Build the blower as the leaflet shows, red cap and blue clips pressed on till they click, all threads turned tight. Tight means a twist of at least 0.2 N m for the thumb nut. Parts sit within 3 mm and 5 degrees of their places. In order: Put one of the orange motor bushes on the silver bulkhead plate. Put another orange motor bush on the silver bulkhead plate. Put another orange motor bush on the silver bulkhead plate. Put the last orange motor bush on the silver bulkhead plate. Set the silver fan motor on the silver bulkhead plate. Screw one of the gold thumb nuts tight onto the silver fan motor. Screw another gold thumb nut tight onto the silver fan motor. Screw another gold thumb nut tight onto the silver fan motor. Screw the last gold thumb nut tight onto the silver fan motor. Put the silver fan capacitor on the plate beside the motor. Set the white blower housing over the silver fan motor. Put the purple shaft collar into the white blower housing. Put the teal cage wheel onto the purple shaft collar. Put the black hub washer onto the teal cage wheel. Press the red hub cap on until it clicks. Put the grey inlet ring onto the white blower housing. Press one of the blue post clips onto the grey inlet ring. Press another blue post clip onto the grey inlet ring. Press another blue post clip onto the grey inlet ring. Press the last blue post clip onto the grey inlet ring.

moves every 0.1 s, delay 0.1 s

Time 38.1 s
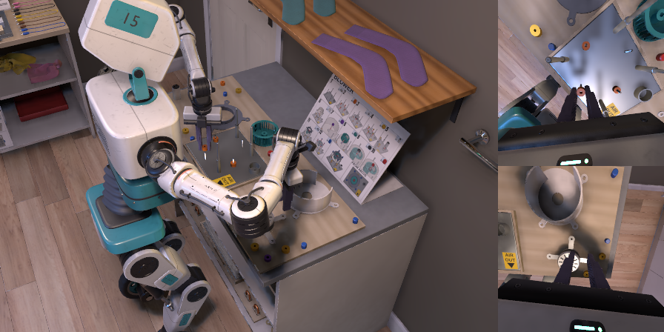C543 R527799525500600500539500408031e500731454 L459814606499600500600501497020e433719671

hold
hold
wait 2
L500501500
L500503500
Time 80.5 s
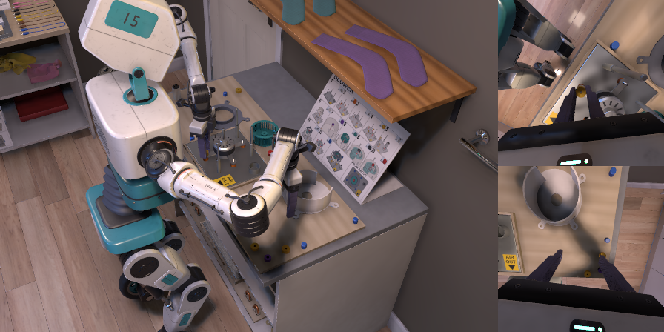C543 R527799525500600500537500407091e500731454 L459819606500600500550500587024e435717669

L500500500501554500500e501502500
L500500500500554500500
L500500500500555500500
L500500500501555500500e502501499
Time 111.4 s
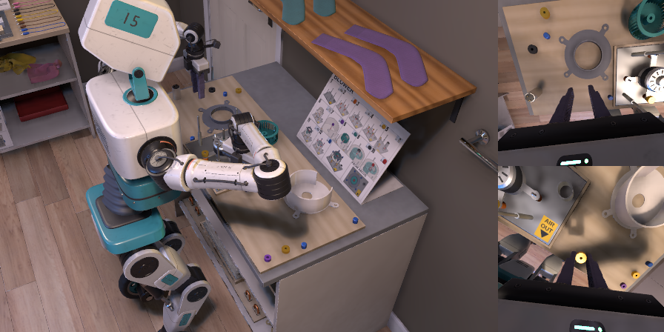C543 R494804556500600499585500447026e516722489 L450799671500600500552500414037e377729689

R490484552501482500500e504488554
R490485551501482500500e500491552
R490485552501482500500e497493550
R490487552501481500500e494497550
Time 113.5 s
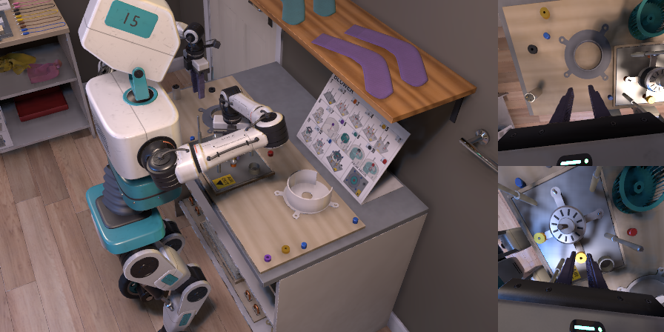C543 R486816598501600500600499496026e515729532 L450799671500600500552500414037e377729689

R500506500
R500506500
R500506500
R500505500
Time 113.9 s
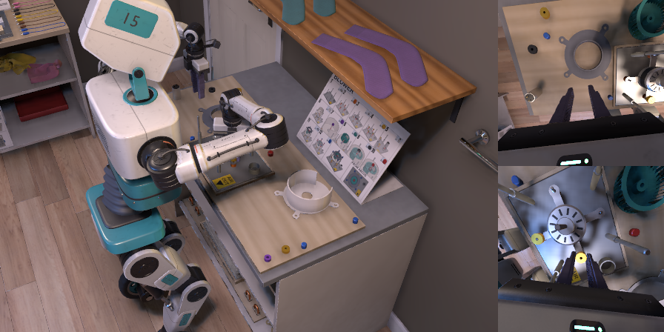C543 R486819598500600500600500496026e515730532 L450799671500600500552500414037e377729689

R500504500
hold
hold
R500503500500522500500
R500503500500543500500
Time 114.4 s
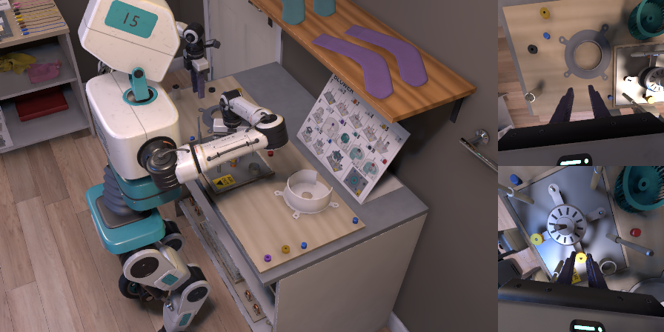C543 R485819598500600500600500496026e516731532 L450799671500600500552500414037e377729689

R500503500500551500500e499496501
R501503500500552500500
R501503500500552500500
R501503500500552500500
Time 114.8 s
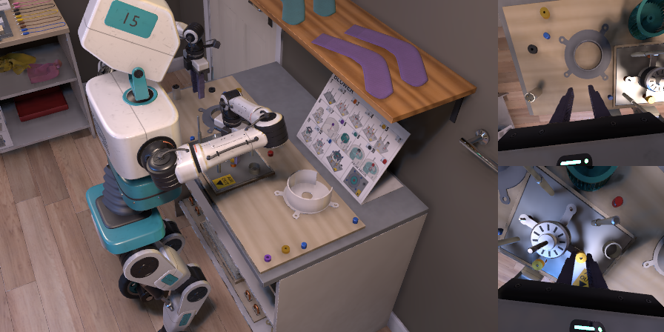C543 R485819598500600500567500426026e515729533 L450799671500600500552500414037e377729689

R501503500500553500500e498494502
R501503500500553500500
R501503499500552500500
R501503499500552500500
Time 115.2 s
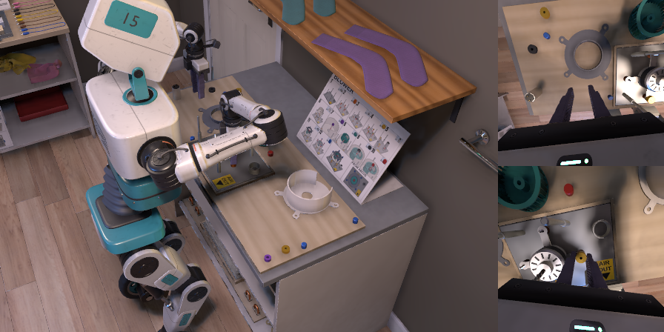C543 R485819598500600500495500400026e514727533 L450799671500600500552500414037e377729689

R501503499500552500500
R501503499500553500500e497493503
R501503499500553500500
R501503499500552500500
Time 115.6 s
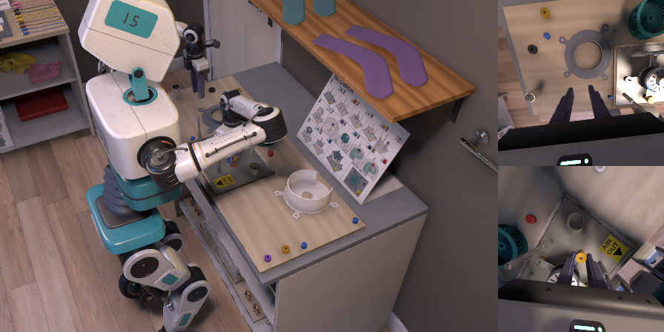C543 R485819598500600500426500432026e513724534 L450799671500600500552500414037e377729689

R501503499500552500500
R501503498499552500500e496491503
R500503498499552500500
R500503498499552500500
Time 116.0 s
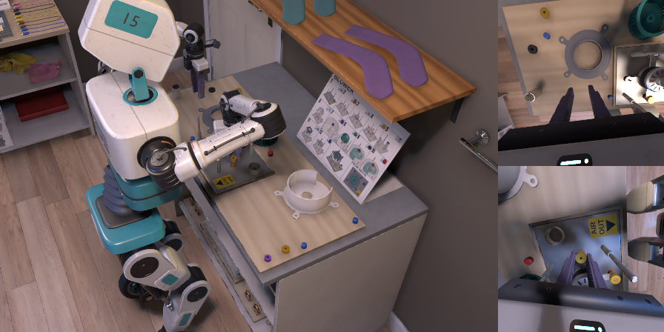C543 R485819598500600501400500503026e512720535 L450799671500600500552500414037e377729689

R500503498499552500500
R500503498500553500500
R500503499500553500500
R500503499499552501500e494490505
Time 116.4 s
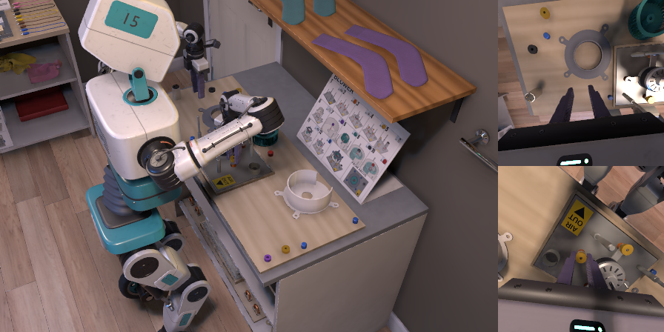C543 R486819598500600501425500566026e511718535 L450799671500600500552500414037e377729689

R500503499499552501500
R499503499500552500500
R499503499500552500500
R499503499500552500500
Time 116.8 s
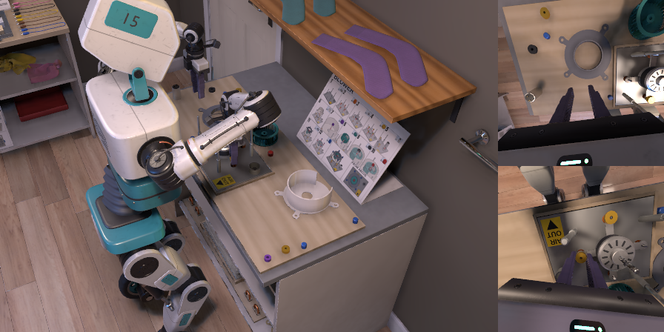C543 R486819598500600501503499600026e508712537 L450799671500600500552500414037e377729689

R499503499500553500500
R499503500499549501500
R500503500500530501500
R500503500500511500500
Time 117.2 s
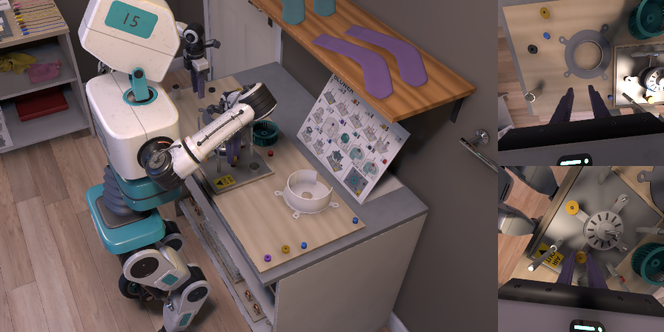C543 R486819598500600500568500573026e505708539 L450799671500600500552500414037e377729689

hold
hold
R500500500
hold
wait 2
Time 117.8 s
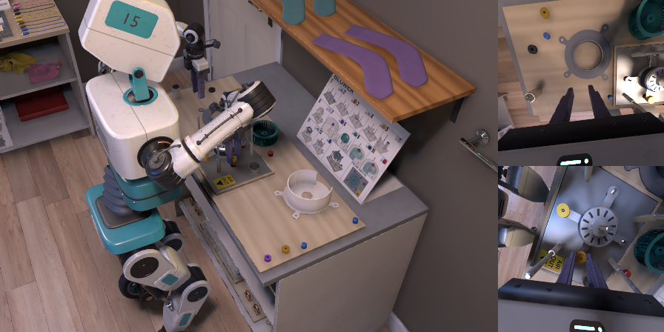C543 R486819598500600500571500571026e504708539 L450799671500600500552500414037e377729689

R500500500500500500511
hold
hold
hold
R500500500500499500500
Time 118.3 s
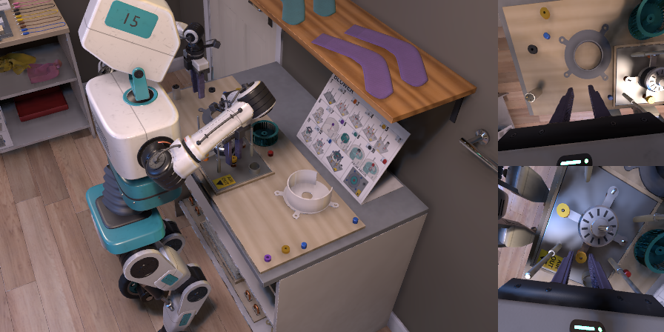C543 R486819598500600500571500571037e504708539 L450799671500600500552500414037e377729689

R500501500500481500500
R500503500500457500500
R500502500500445500500
R500501500500443500500
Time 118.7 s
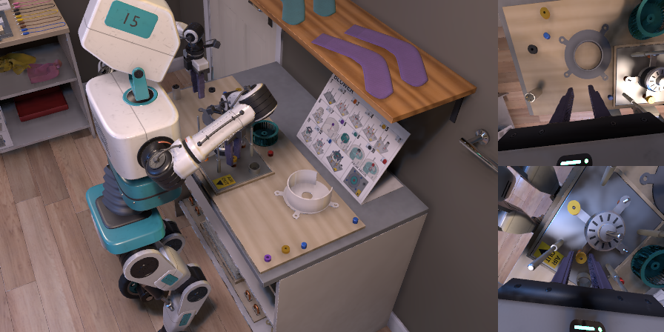C543 R486820598500600500536500593037e507712538 L450799671500600500552500414037e377729689

R500500500500443500500
R500500500500442500500
R500500500500442500500
R500500500500443500500e504507497
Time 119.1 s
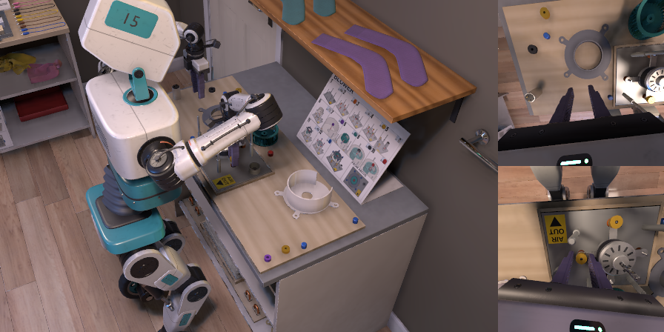C543 R485820598500600500461500592037e510717536 L450799671500600500552500414037e377729689

R500499500501443500500
R500500500500442500500
R500500500500442500500
R500500500500443500500
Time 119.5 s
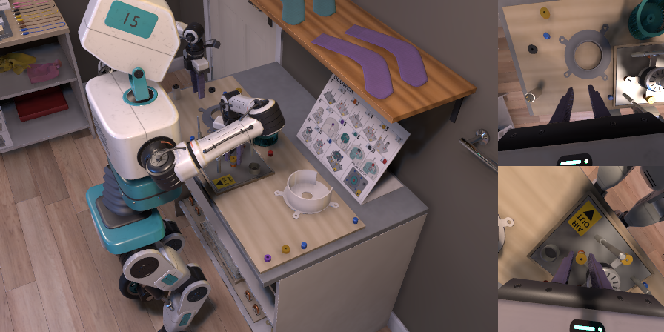C543 R485820598500600500402500519037e513722534 L450799671500600500552500414037e377729689

R500500500500443500500
R500500500500442500500e502505498
R500500500500442500500
R500499500500442500500
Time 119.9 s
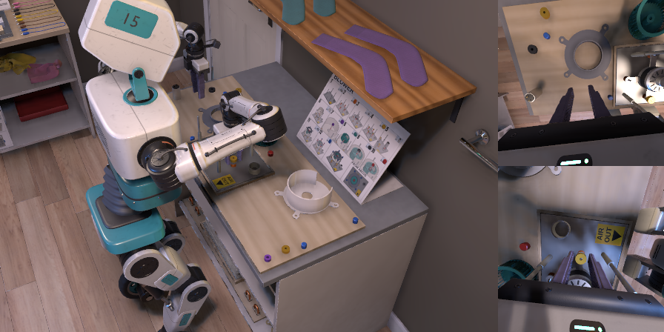C543 R486820598500600500416500446037e514724534 L450799671500600500552500414037e377729689

R500500500500443500500
R500500500500443500500
R500500500500442500500e501504500
R500500500500442500500
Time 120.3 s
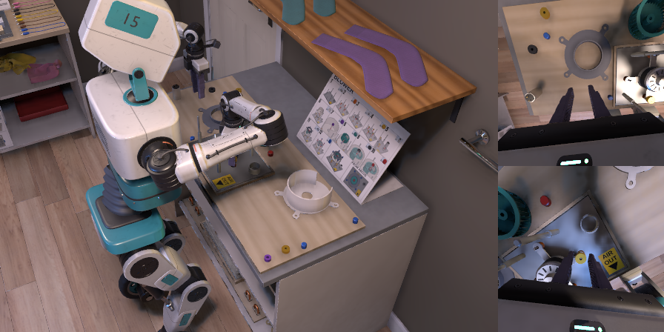C543 R486820598500600500498500400037e515728533 L450799671500600500552500414037e377729689

R500500500500443500500
R500500500500443500500
R500500500500442500500e500503501
R500500500500444500500
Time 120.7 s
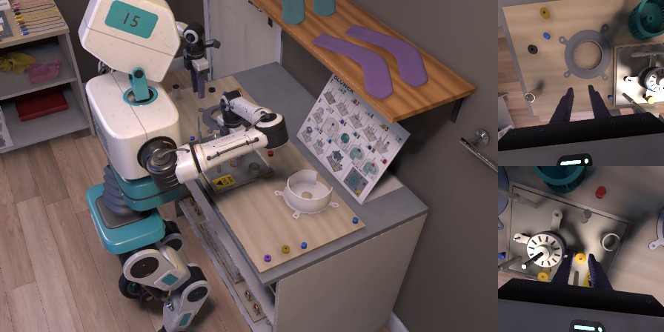C543 R486820598500600500575500434037e515730532 L450799671500600500551500414037e377729689

R500499500500462499500
R500500500500485500500
R500500500500497500500
hold
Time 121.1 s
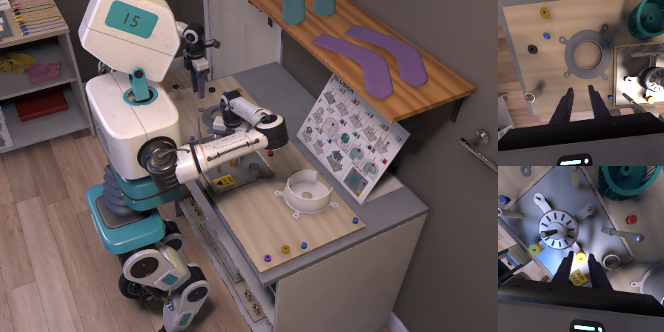C543 R486820598500600500597500474037e516731532 L450799671500600500552500414037e377729689

R500500500500500500463
hold
hold
hold
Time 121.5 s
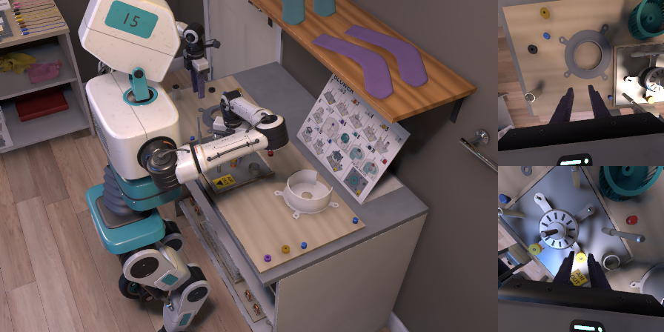C543 R485819598500600500597500474027e516731532 L450799671500600500552500414037e377729689

R501500500500502500500
R501500500500519500500
R501500500500540500500
R501500500500550500500
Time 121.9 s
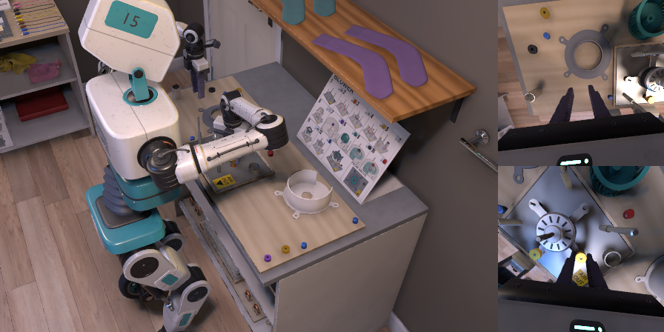C543 R485819598500600500585500447026e516731532 L450799671500600500552500414037e377729689

R501500500500553500500e498493502
R501500500500554500500
R501500500499554500500
R501500499499554500500
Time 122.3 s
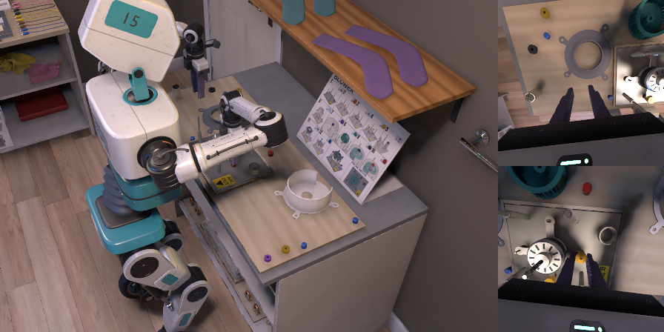C543 R485820598500600500521500402026e515728533 L450799671500600500552500414037e377729689

R501500499500554500500
R501500499500554500500e497491502
R501500499500554500500
R501500499500554500500
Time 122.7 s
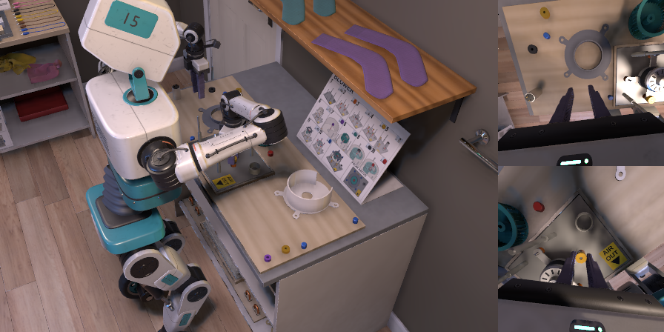C543 R485820598500600501444500417026e514726533 L450799671500600500552500414037e377729689

R501500499499554500500
R501500499499554500500
R501500499499554500500
R501500499499554500500e496490503
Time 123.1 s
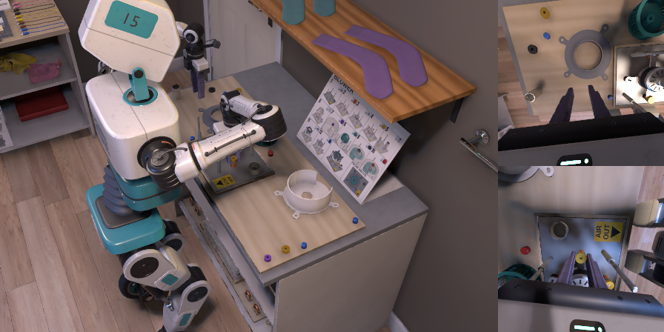C543 R485820598500600500404500473026e513724534 L450799671500600500552500414037e377729689

R500500499500554500500
R500500499500554500500
R500500499499553500500
R500500499499553500500
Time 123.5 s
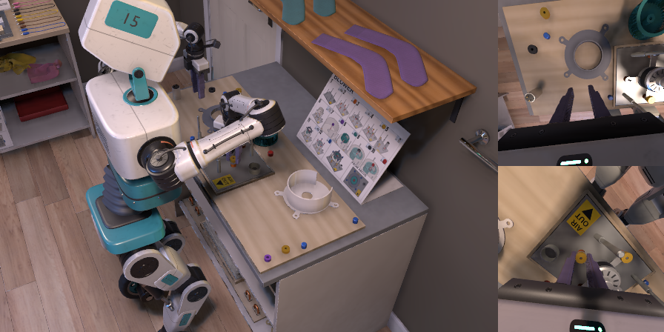C543 R486820598500600500420500560026e512720535 L450799671500600500552500414037e377729689

R500500499500554500500e494488504
R500500499500553500500
R500500499500553500500
R500500499500553500500
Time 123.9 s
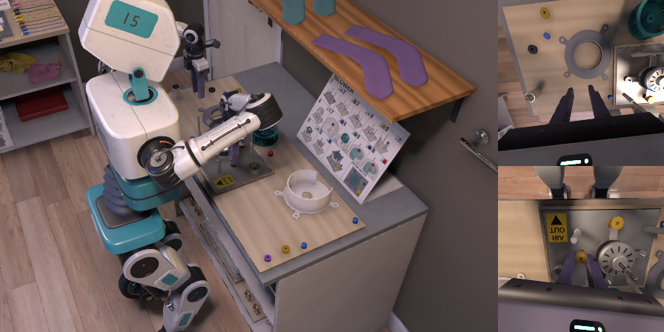C543 R486820598500600500488500599026e509715537 L450799671500600500552500414037e377729689

R500500499500552501500
R500500499500541500500e493489504
R500500499500527500500
R500500500500520500500
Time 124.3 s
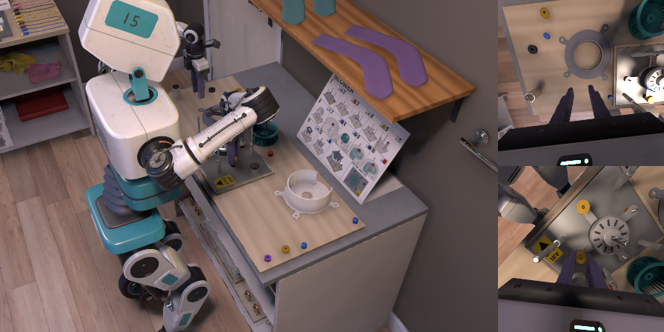C543 R486820598500600500547500588026e507711538 L450799671500600500552500414037e377729689

R500500500499518500500
R500500500500517500500
R500500500500517500500
R500500500500512500500
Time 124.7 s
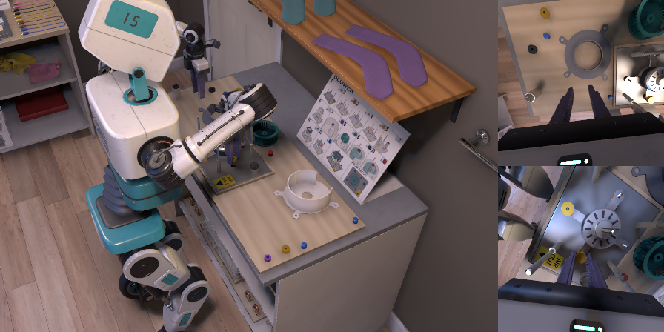C543 R486820598500600500569500573026e505709539 L450799671500600500552500414037e377729689

hold
hold
R500500500500500500511
hold
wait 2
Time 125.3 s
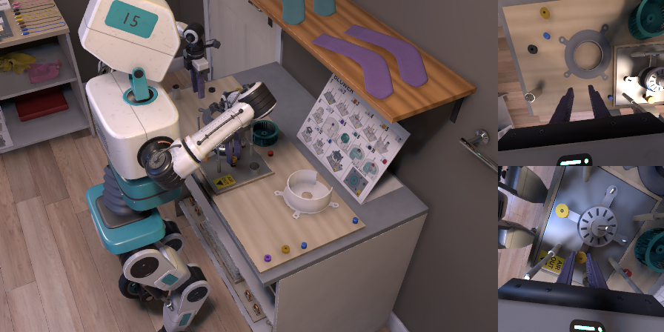C543 R486820598500600500572500569026e505709539 L450799671500600500552500414037e377729689

hold
hold
R500500500500498500500
R500500500500480500500
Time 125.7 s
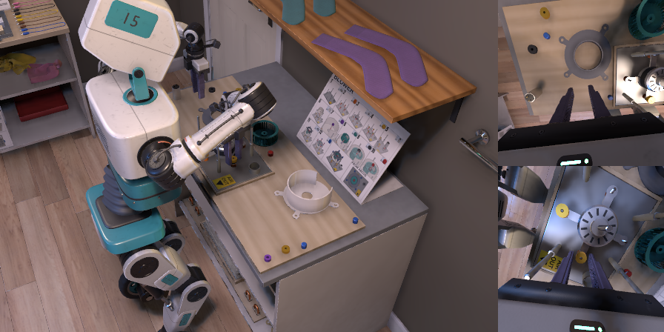C543 R486820598500600500572500570037e505709539 L450799671500600500552500414037e377729689

R500500500500457500500
R500500500500446500500
R500500500500443500500
R500500500500442500500
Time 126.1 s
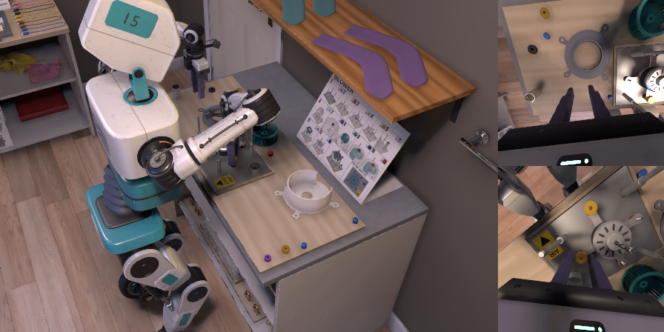C543 R486820598500600500516500599037e508713537 L450799671500600500551500414037e377729689

R500500500500442500500
R500500500500443500500e504508497
R500500500500443500500
R500500500500442500500
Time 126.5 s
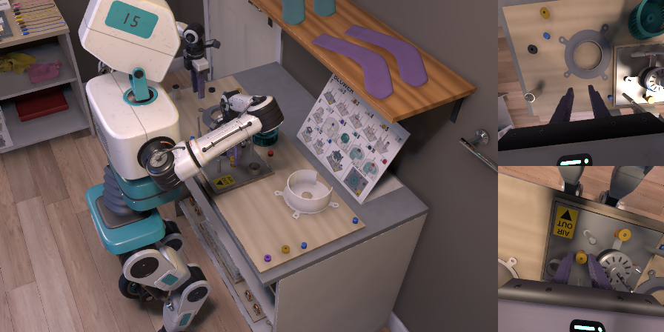C543 R486820598500600500435500576037e511718536 L450799671500600500552500414037e377729689

R500500500500442500500
R500500500501443500500
R500500500501443500500e503507498
R500500500500442500500
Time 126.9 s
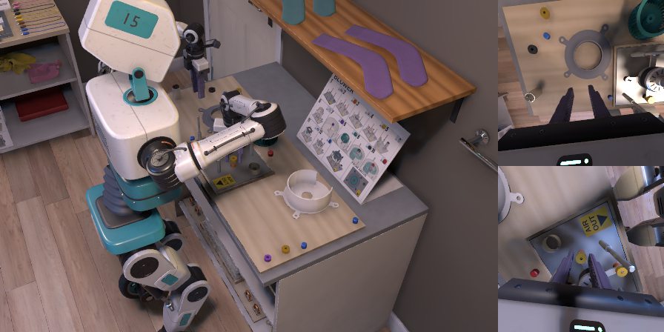C543 R486820598500600500400500499037e513722534 L450799671500600500552500414037e377729689

R500501500500442500500
R500501500500442500500
R500500500500442500500
R500500500500443500500e501504499
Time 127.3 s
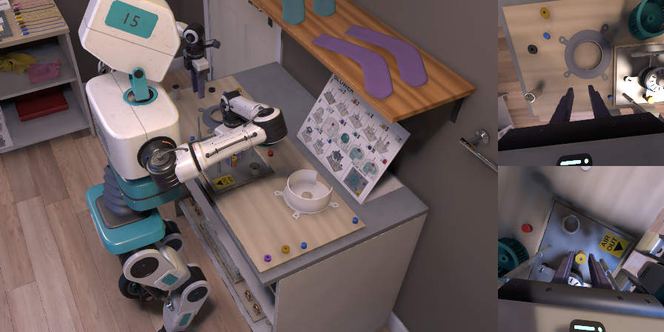C543 R486820598500600500446500416037e514727533 L450799671500600500552500414037e377729689

R500500500500443500500
R500500499500442500500
R500500499500442500500
R500500500500443500500e501502499
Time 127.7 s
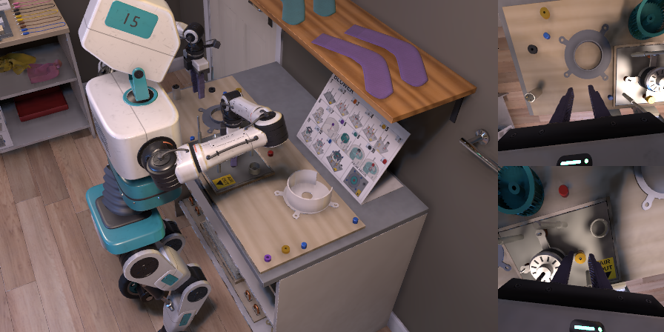C543 R486820597500600500530500405037e515729532 L450799671500600500552500414037e377729689

R500500500500443499500
R500500500500442499500
R500500500500444500500
R500500501500462500500
